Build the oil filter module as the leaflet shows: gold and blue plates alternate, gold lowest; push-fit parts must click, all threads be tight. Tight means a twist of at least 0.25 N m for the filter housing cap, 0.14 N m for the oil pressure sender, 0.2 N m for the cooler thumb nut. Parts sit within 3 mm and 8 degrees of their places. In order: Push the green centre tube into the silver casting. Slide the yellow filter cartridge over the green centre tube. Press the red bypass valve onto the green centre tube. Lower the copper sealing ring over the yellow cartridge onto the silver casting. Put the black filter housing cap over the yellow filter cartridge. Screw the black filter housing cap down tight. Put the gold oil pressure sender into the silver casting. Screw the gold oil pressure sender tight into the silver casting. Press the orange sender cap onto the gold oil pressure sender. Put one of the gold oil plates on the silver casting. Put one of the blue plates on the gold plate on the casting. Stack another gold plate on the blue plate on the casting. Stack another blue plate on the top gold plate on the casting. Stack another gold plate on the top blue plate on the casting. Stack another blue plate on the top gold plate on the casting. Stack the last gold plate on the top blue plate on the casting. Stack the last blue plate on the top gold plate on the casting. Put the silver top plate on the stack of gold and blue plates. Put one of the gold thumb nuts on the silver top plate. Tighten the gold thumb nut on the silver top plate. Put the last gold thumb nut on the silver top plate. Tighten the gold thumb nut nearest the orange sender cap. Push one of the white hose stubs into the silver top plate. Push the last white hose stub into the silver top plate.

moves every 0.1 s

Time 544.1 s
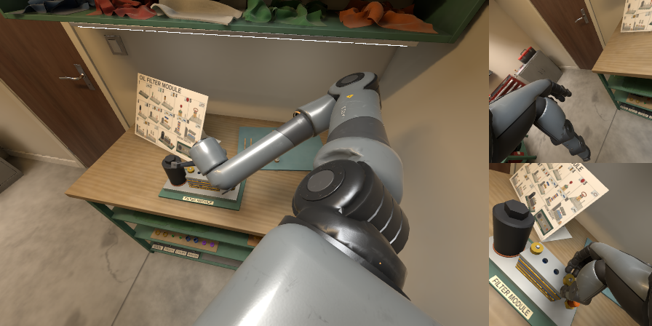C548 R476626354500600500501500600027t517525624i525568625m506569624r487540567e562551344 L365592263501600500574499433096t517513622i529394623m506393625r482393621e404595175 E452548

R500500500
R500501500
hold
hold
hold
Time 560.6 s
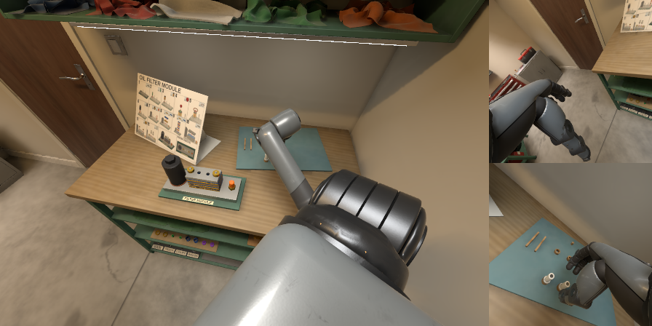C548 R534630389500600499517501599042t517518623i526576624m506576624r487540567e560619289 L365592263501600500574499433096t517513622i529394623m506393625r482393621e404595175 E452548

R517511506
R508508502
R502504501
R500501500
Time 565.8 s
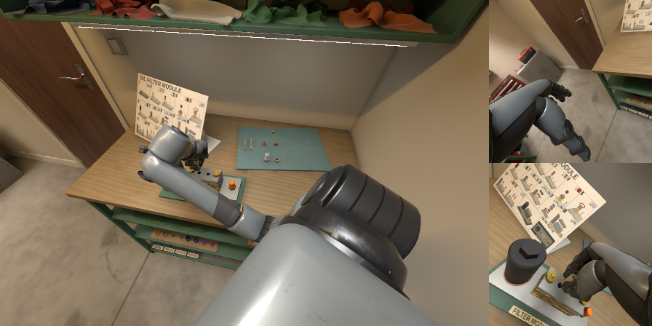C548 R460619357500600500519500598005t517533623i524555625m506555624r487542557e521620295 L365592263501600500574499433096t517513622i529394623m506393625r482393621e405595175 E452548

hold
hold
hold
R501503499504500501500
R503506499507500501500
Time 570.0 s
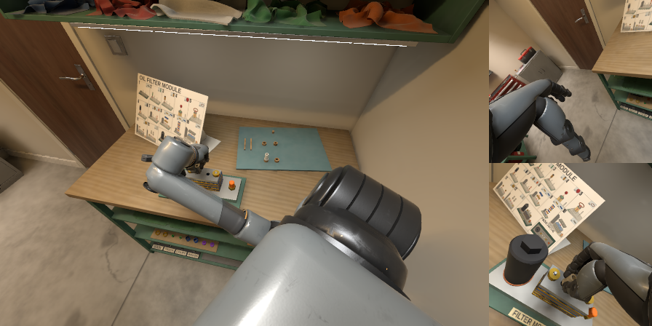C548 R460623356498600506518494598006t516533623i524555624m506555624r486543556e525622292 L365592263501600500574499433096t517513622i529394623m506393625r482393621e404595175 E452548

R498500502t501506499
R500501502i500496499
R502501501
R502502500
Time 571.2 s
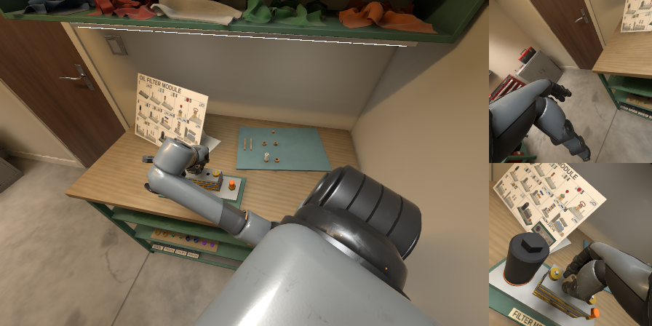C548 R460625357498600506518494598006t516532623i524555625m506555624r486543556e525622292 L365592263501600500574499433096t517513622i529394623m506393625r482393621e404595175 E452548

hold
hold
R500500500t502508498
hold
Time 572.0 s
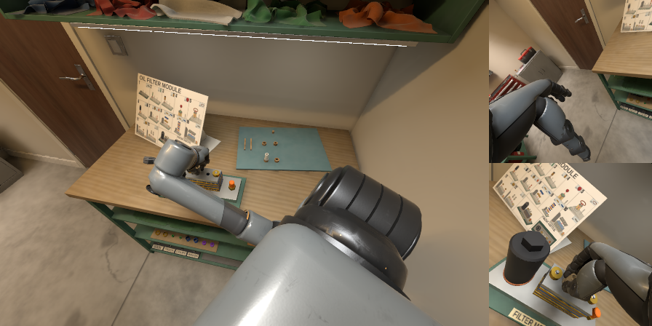C548 R460626357498600507518494598004t517534623i524555624m506555624r486543557e526622292 L365592263501600500574499433096t517513622i529394623m506393625r482393621e404595176 E452548

R500513500t502517494i499490496m500493496
R500514500t502518494m500492496
R500514500t502519494i499491497r500500499
Rm500492497
R500512500
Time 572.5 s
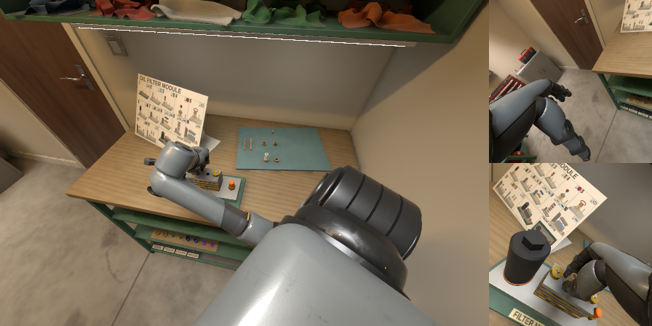C548 R460626358498600508518493598004t517534623i524555624m506555623r486543556e526622293 L365592263501600500574500433096t517513622i529394623m506393625r482393621e404595176 E452548

R500506501
R500500501
R500497501
R501495500
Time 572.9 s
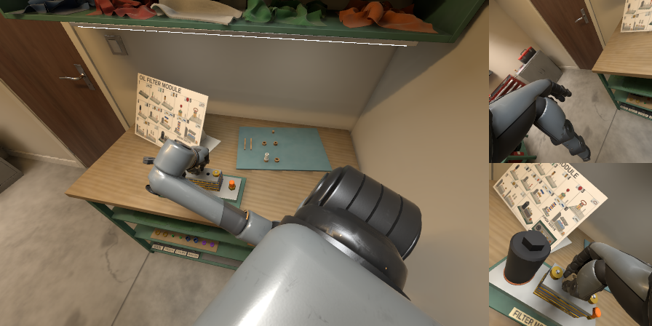C548 R460625357499600506518494598004t517534623i524555624m506555624r486543556e526622292 L365592263501600500574499433096t517513622i529394623m506393625r482393621e404595175 E452548

R501495500
hold
hold
R500495500t501510497i500495498m500496498
R501495501t500501500i500501500m500499500 L501500500
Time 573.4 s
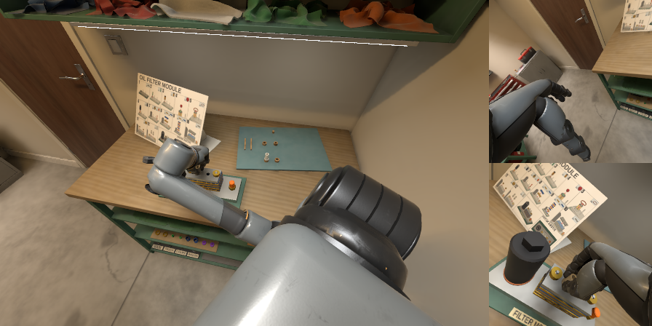C548 R460625357499600506518494598005t517533624i524555625m506555624r486543556e526622292 L365592263501600500574499433096t517513622i529394623m506393625r482393621e404595175 E452548

Rt500499500m500501500
Rt500499500i500502500m500502500
Rt500500499i500502500m500503500
R500501499t500499499i500503500m500503500 L500500500
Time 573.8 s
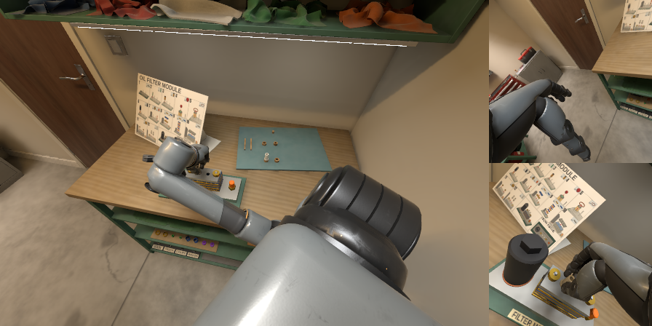C548 R460624357498600507518494598011t517531624i524558625m506557624r486543556e525622293 L365592263501600500574499433096t517513622i529394623m506393625r482393621e404595175 E452548

Rt500493499i501510500m500510500r500499504
Rt500487500i501515500m500515500r500497506
Rt500487500i501515500m500515500r500498507
Rt500493500r500499506
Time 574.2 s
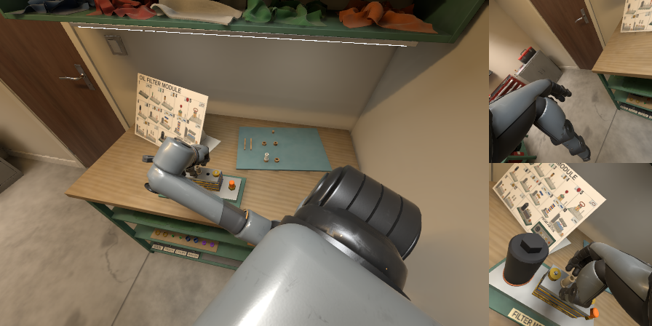C548 R460624357498600506518494598038t517518623i526573625m506573624r487540563e525622292 L365592263501600500574499433096t517513622i529394623m506393625r482393621e404595175 E452548

Rr500500504
Rr500500503
hold
hold
R500497500
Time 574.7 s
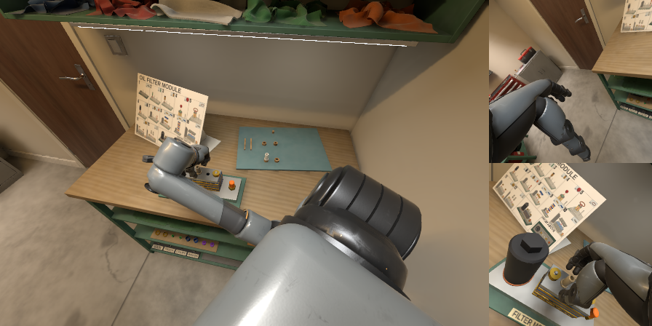C548 R460624357498600506518494598042t517517623i526576625m506575624r487540567e525622292 L365592263501600500574499433096t517513622i529394623m506393625r482393621e404595175 E452548

R500491500
R501485500
R502480501
R510481505
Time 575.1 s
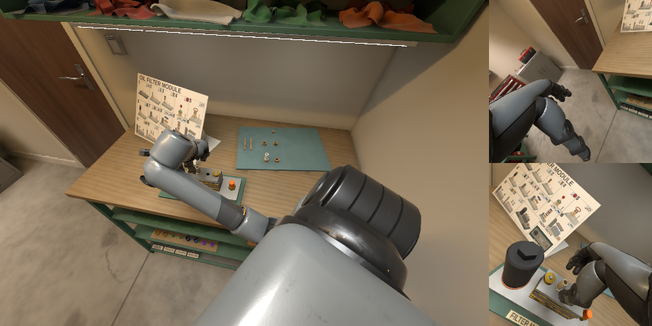C548 R461617357498600507518494598042t517517623i526576625m506575624r487540567e523621294 L365592263501600500574499433096t517513622i529394623m506393625r482393621e404595175 E452548

R522489512
R534498518499499499500e521501505
R542505522499498499500e529502502
R545508523499498500500e531502498
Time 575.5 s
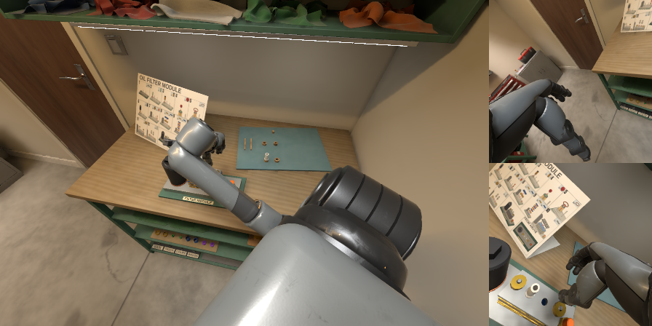C548 R476617365499600505516495599042t517517623i526576625m506575624r487540567e530621296 L365592263501600500574499433096t517513622i529394623m506393625r482393621e404595175 E452548

R546510524499498500500e531501495
R545511523e529500495
R544511523499499499500e527499494
R545511523499498499500e526498495
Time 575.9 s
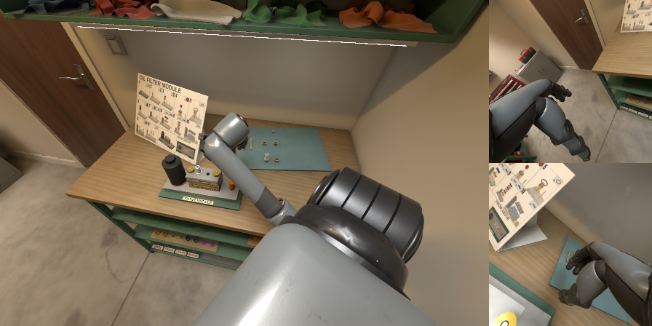C548 R496622375499600503514497599042t517517623i526576625m506575624r487540567e543622294 L365592263501600500574499433096t517513622i529394623m506393625r482393621e404595175 E452548

R545512524e525497495
R545512524499499500500
R544512523499499500500
R542513521499499499500
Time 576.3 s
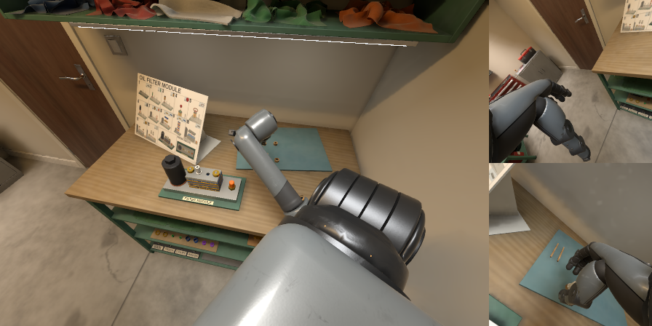C548 R515627385499600501512499599042t517517623i526576625m506575624r487540567e553620292 L365592263501600500574499433096t517513622i529394623m506393625r482393621e404595175 E452548

R538514520500499499500
R530513516500499500500
R520512510500499500500
R511510505
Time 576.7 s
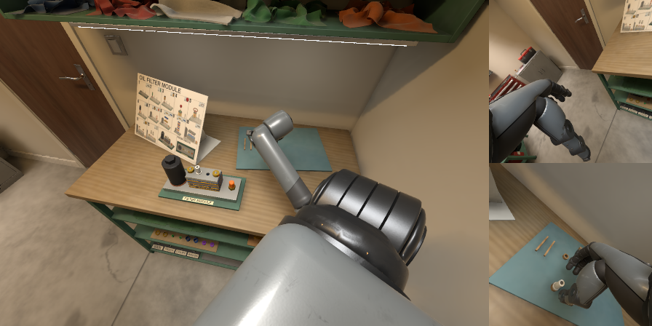C548 R527632391500600500510500599042t517517623i526576625m506575624r487540567e558619291 L365592263501600500574499433096t517513622i529394623m506393625r482393621e404595175 E452548

R504506502
hold
hold
hold
R499506500t500503500i500497500m500498500
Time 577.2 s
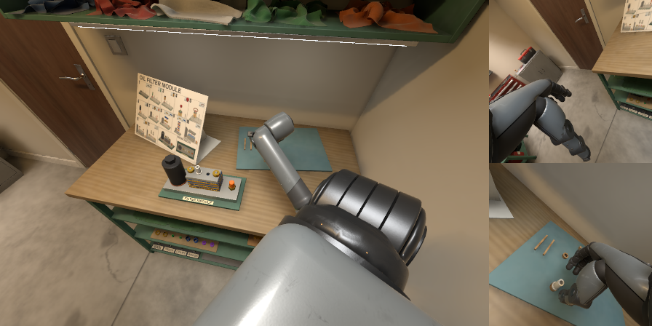C548 R527634392500600500510500599042t517517623i526576625m506575624r487540567e558619291 L365592263501600500574499433096t517513622i529394623m506393625r482393621e404595175 E452548

R498512500t500505500i500495500m500496500
R497515501m500496500
R497515501t500504500i500495500m500496500
R499516500t500503500i500495500m500496500
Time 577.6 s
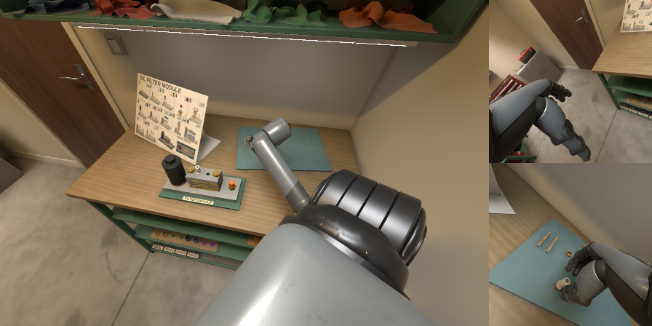C548 R526639392500600500510500599032t517522623i526570625m506571624r487540567e558619289 L365592263501600500574499433096t517513622i529394623m506393625r482393621e404595175 E452548

R500516500t500503500i500495500m500496500
R500512500t500503500i500495500m500496500e503499498
R500507500t500503500i500495500m500496500
Rt500503500i500495500m500496500
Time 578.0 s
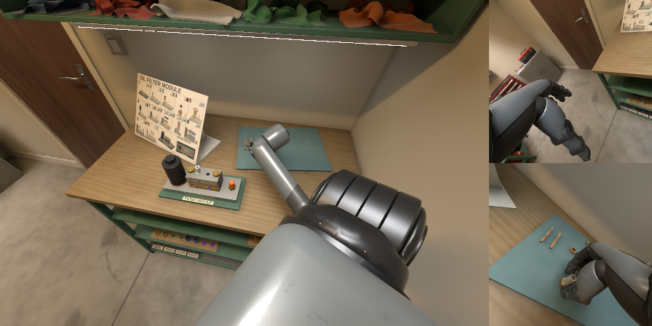C548 R526645392500600500510500599023t517526623i525564625m506566624r487540567e558619288 L365592263501600500574499433096t517513622i529394623m506393625r482393621e404595175 E452548

R500501500t500504500i500495500m500496500
Rt500504500i500495500m500496500
Rt500504500i500495500m500496500
Rt500504500i499495500m500496500
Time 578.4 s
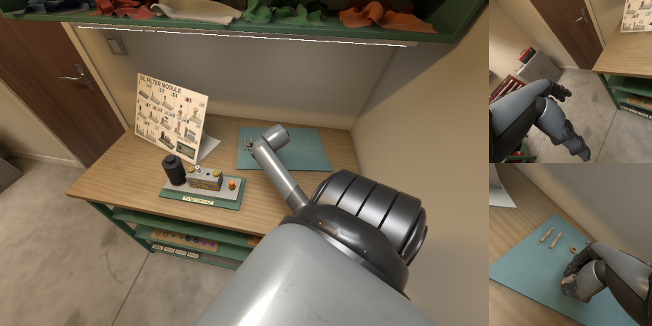C548 R526645392500600500510500599013t517530623i524558625m506561624r487540567e558620288 L365592263501600500574499433096t517513622i529394623m506393625r482393621e404595175 E452548

Rt500504500i499494500m500496500
Rt500504500m500496500
Rt500499500i500499499m500498500
Rt500504499i500496498m500499499
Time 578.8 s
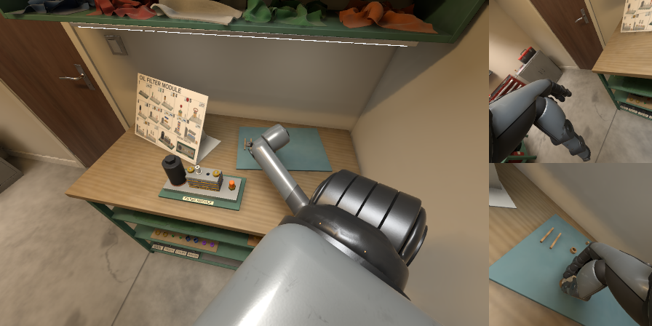C548 R526645392500600500510500599008t517532624i524554625m506558625r487540567e558620288 L365592263501600500574499433096t517513622i529394623m506393625r482393621e404595175 E452548

Rt501509497i500495498m500497498r500500497
Rt501511497i500494498
Rm500496498r500500497
Rm500495498r500500497
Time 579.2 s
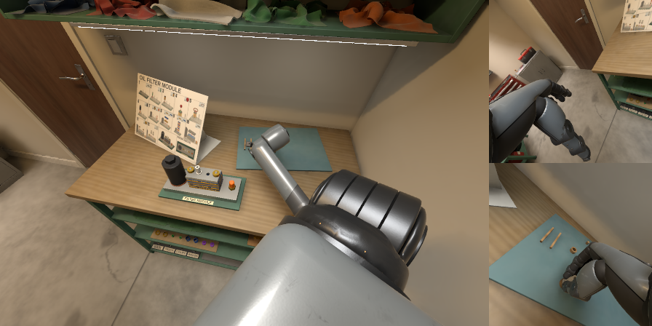C548 R526645392500600500510500599005t517534623i524553624m506558624r487540564e558620288 L365592263501600500574499433096t517513622i529394623m506393625r482393621e404595175 E452548

Rr500500497
Rt500506498i500496499m500496498r500500497
Rr500500497
R500497500
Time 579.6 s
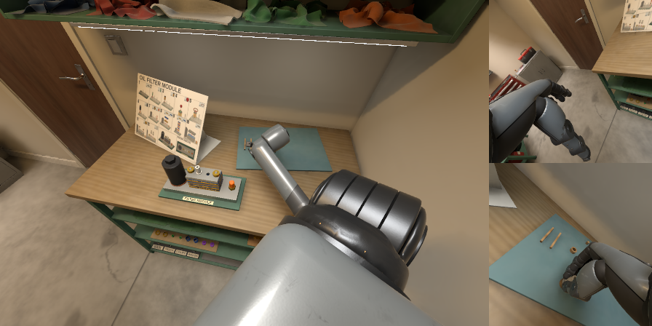C548 R526645392500600500510500599005t517534623i524553625m506558624r487540560e558620288 L365592263501600500574499433096t517513622i529394623m506393625r482393621e404595175 E452548

R500491500r500501498
R496483497
R488477492
R477475485i500497499r500501499
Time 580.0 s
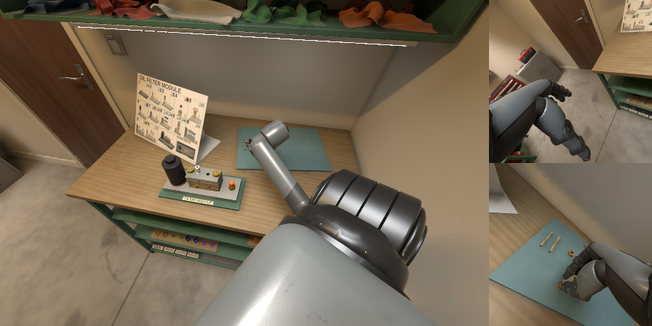C548 R524639390500600501510500599005t517534623i524552625m506558624r487541558e557620289 L365592263501600500574499433096t517513622i529394623m506393625r482393621e404595175 E452548

R467476479
R462478475t501508498m500496498r500501499
R459479474t501510497i500496498m500495498
R459480474t501511497i500495498m500494498
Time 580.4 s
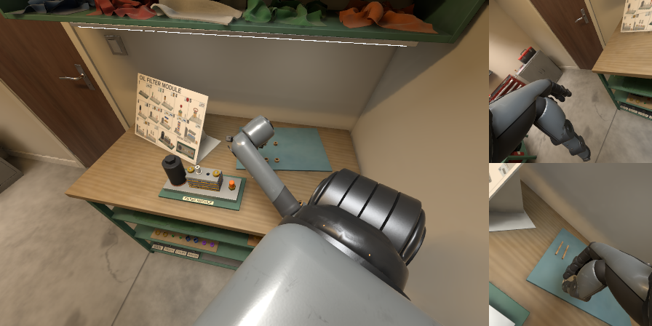C548 R508629381500600501510499599004t517534623i524552625m506558624r486543557e551621289 L365592263501600500574499433096t517513622i529394623m506393625r482393621e404595175 E452548

R458481474e480502508
R458482473e479501509
R458482473
R458482473
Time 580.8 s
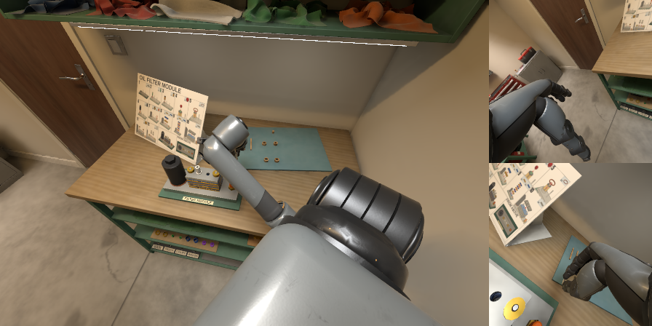C548 R492622370500600501510499599004t517535623i524552624m506558625r486543557e541622292 L365592263501600500574499433096t517513622i529394623m506393625r482393621e404595175 E452548

R458484474
R460488475
R464495477
R473503482
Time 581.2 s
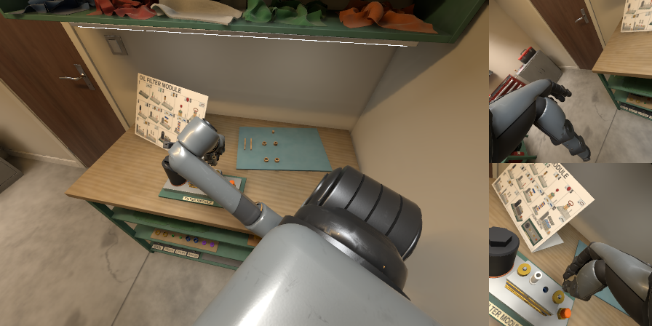C548 R473616358500600501510499599004t517535623i524552624m506558625r486543557e530622294 L365592263501600500574499433096t517513622i529394623m506393625r482393621e404595175 E452548

R485511490e497500497
R494512496499500500500t500508498i500497499
R499508499t500506498m500495497
hold
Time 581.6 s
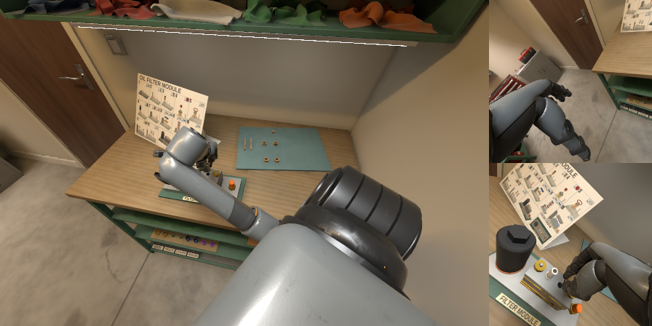C548 R468620355500600500510500599004t517534623i524552624m506558624r486543557e529622293 L365592263501600500574499433096t517513622i529394623m506393625r482393621e404595175 E452548

Ri500497499
Ri500498499
hold
hold
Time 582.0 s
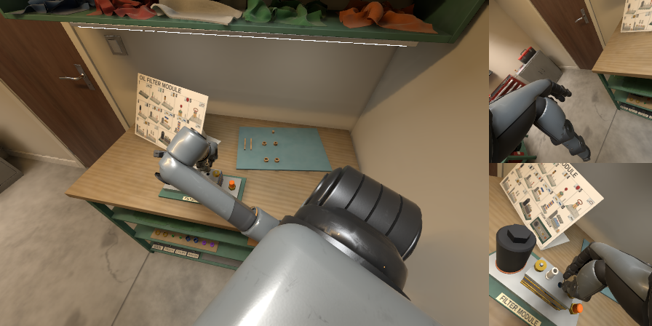C548 R469620355500600500510500599005t517534623i524552624m506557624r486543557e529622293 L365592263501600500574499433096t517513622i529394623m506393625r482393621e404595175 E452548

hold
R500505501
R499510502
R499509503
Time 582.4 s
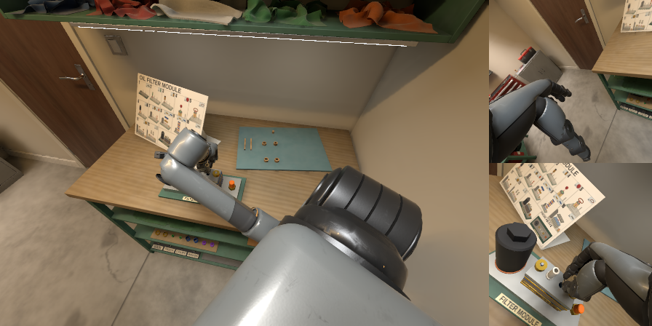C548 R468622356500600500510500599005t517534623i524552624m506557624r486543557e530622292 L365592263501600500574499433096t517513622i529394623m506393625r482393621e404595175 E452548

R500505502
R502502500
R502501498
R500500498
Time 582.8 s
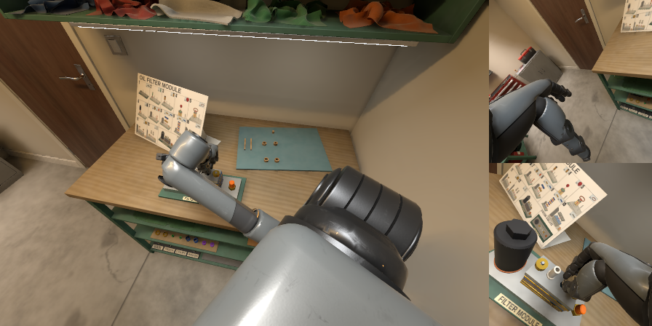C548 R469623356500600500510500599005t517534623i524552624m506557624r486543557e531623291 L365592263501600500574499433096t517513622i529394623m506393625r482393621e404595175 E452548

R498501498
R498501500
R498501502
R500501502
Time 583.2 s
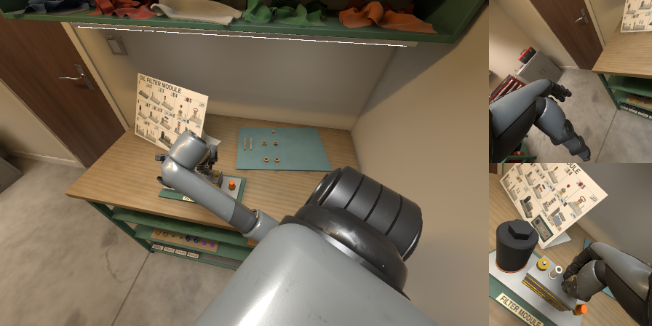C548 R468623356500600500510500599005t517534623i524552624m506557624r486543557e530623291 L365592263501600500574499433096t517513622i529394623m506393625r482393621e404595175 E452548

R502501502
R502503501t500508498
R500505499t501509497i500497499m500495498
Rt501511497i500496499m500494498
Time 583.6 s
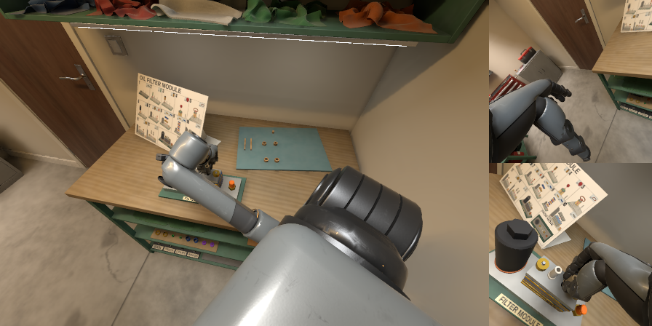C548 R468624356500600500510500599004t517534623i524552624m506557623r486543557e531623291 L365592263501600500574499433096t517513622i529394623m506393625r482393621e404595176 E452548

hold
hold
R501502501
R501499500
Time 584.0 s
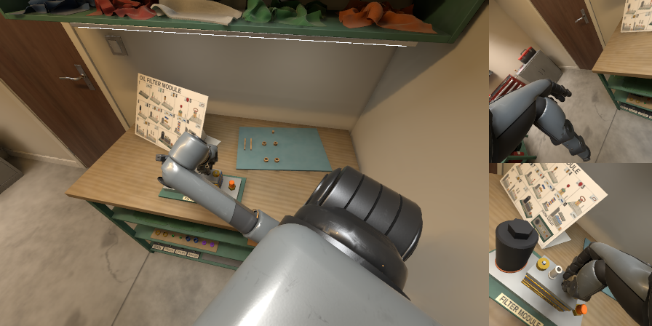C548 R468624356500600500510500599004t517534623i524552624m506557624r486543557e531623291 L365592263501600500574499433096t517513622i529394623m506393625r482393621e404595176 E452548

R500495500
R500492500
R500492500t500506499i500498500m500495498
R500494500i500498499
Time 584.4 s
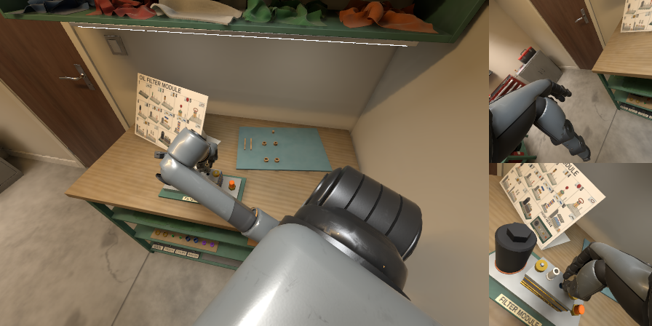C548 R468621356500600500510500599004t517535623i524552625m506558624r486543557e529622292 L365592263501600500574499433096t517513622i529394623m506393625r482393621e404595175 E452548

R500496500
Rt500507498
hold
hold
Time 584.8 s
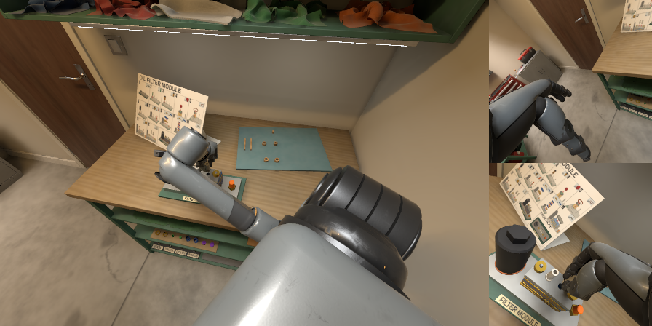C548 R468620356500600500510500599004t517534623i524552624m506558624r486543557e529622292 L365592263501600500574499433096t517513622i529394623m506393625r482393621e404595175 E452548

R500502499502500500500
R500504499504500500500
R500505499
R500505500
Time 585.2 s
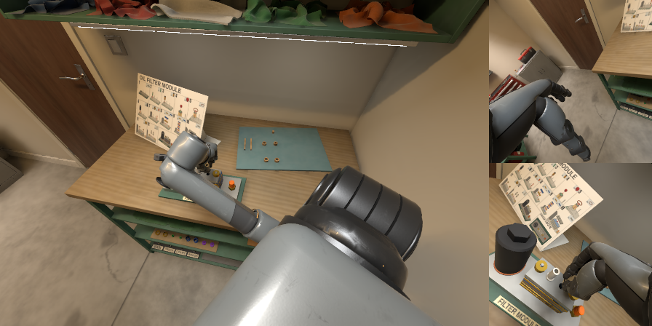C548 R468621356500600504510496599004t517534623i524552624m506558624r486543557e531623291 L365592263501600500574499433096t517513622i529394623m506393625r482393621e404595175 E452548

R500504501
R501503501
hold
R502500498
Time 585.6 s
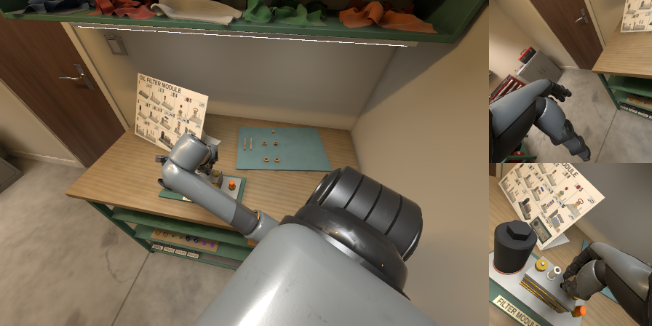C548 R468623356500600503510497599004t517534623i524552624m506558624r486543557e531623291 L365592263501600500574499433096t517513622i529394623m506393625r482393621e404595175 E452548

R500500497
R498501498
R497501500
R498501502
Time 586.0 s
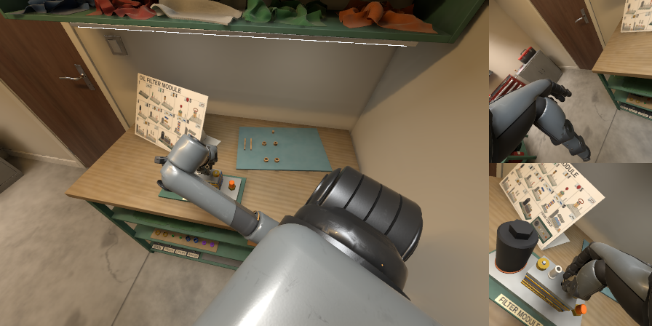C548 R468623355500600504510496599004t517534623i524552624m506558624r486543557e531623291 L365592263501600500574499433096t517513622i529394623m506393625r482393621e404595175 E452548

R500500503
R502500502
R502502500
R501504499
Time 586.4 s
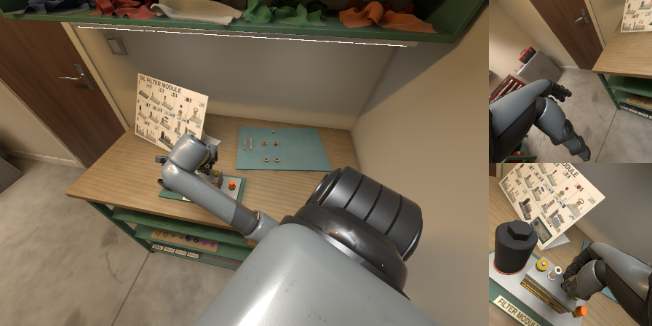C548 R468623356500600504510496599004t517534623i524552624m506558624r486543557e531623291 L365592263501600500574499433096t517513622i529394623m506393625r482393621e404595175 E452548

hold
R501504499500500499500t499508497m500494497
Rt500510497i500497499m500493497
hold
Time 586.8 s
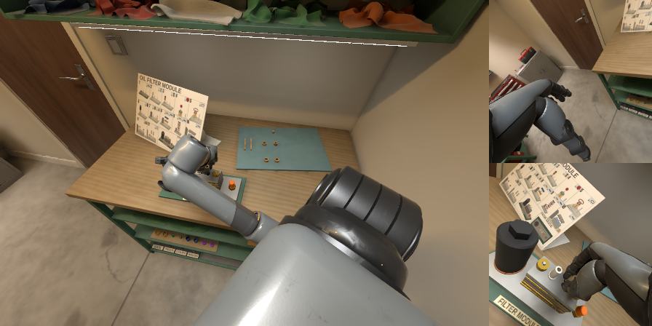C548 R468623356500600505510495599004t517534623i524552624m506558624r486543557e532623291 L365592263501600500574499433096t517513622i529394623m506393625r482393621e404595175 E452548

R501503500t500510497
R502501500 L501500501
R502499500
R501495500
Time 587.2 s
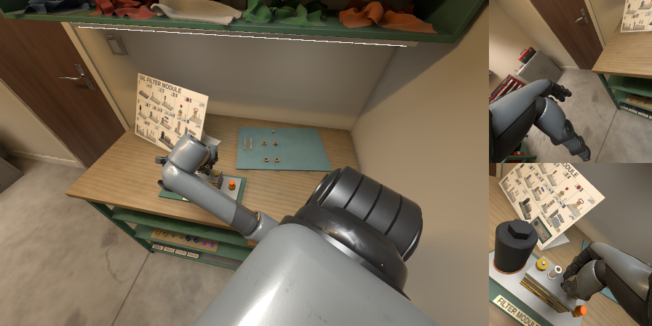C548 R468623356501600504510496599004t517535623i524552624m506558624r486543557e532623291 L365592263501600500574499433096t517513622i529394623m506393625r482393621e404595175 E452548

R500491500t500506498i500499499m500494497 L500499499
R499491499
R499494499i500498500
R500497500e501499504
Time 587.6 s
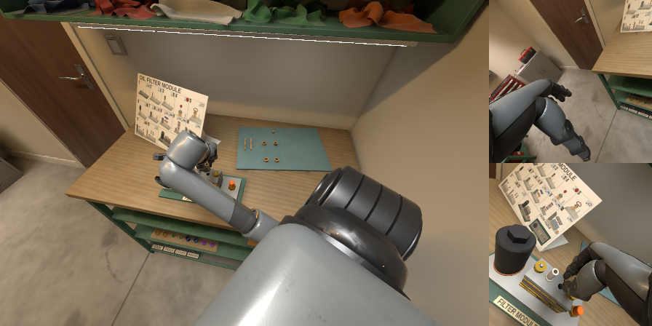C548 R468620356501600504510496599005t517534623i524553624m506557624r486543557e530622292 L365592263501600500574499433096t517513622i529394623m506393625r482393621e404595175 E452548

hold
hold
hold
R500505501
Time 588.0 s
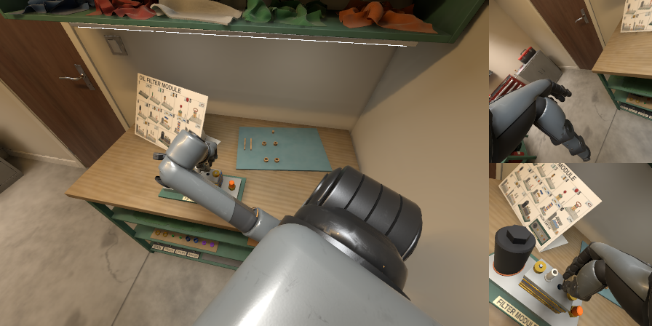C548 R468620356501600504510496599004t517534623i524552625m506557624r486543557e530622292 L365592263501600500574499433096t517513622i529394623m506393625r482393621e404595175 E452548

R501509502
R501509503
R501505502
R501502500
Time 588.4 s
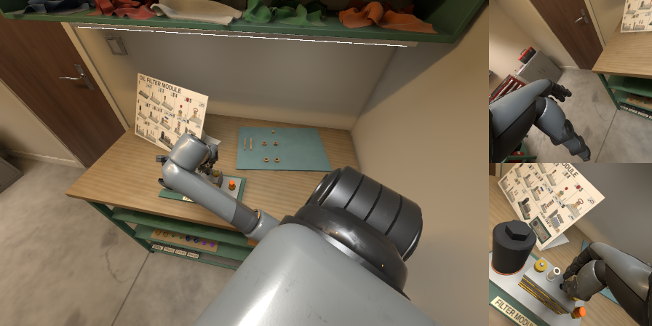C548 R469623357501600504510496599004t517534623i524552625m506557624r486543557e532623292 L365592263501600500574499433096t517513622i529394623m506393625r482393621e404595175 E452548

R501500498
R500500497
R499501498 L500500500
R498501500
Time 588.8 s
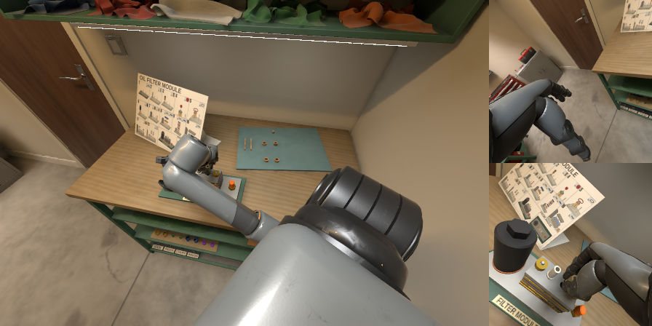C548 R469623356501600504510496599004t517534623i524552625m506557624r486543557e532623291 L365592263501600500574499433096t517513622i529394623m506393625r482393621e404595175 E452548

R498501502
R500501502
R501501502t500508498m500495498
R501503501t500509497m500494498e505500503
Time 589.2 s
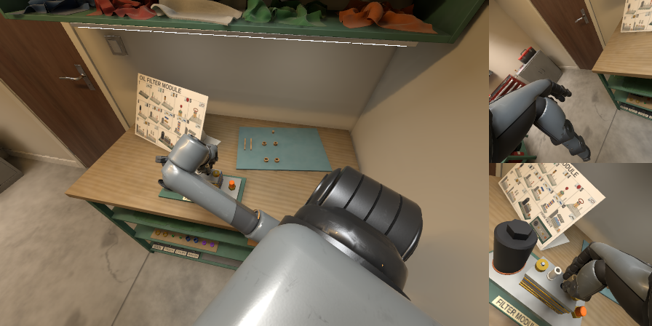C548 R468623357501600504510496599004t517534623i524552625m506557624r486543557e532623292 L365592263501600500574499433096t517513622i529394623m506393625r482393621e404595175 E452548

R501504500t500511497i500498499e507499505
R501504500m500493497e506500503
R500504500
hold
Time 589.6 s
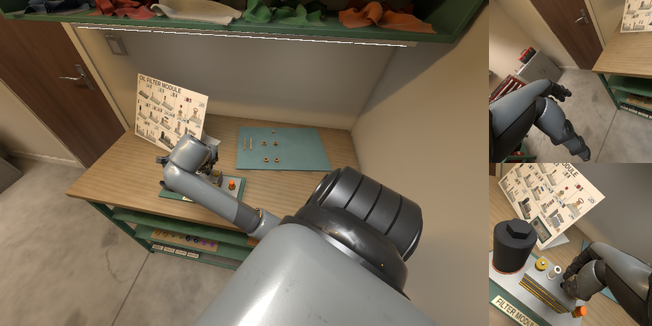C548 R468624357501600504510496599003t517535623i524552624m506557624r486543557e533622293 L365592263501600500574499433096t517513622i529394623m506393625r482393621e404595176 E452548

hold
R500501501
R500499501
R500495501
